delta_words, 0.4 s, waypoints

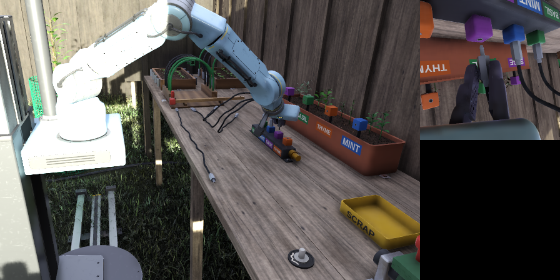R 235 349 1052, 34 71 62, -88 1 47, 13. Base. Camera 448, 1 37 93, 100 -3 0

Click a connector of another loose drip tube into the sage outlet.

R down 12 near 1 tipaway 0 close 13 B500500500
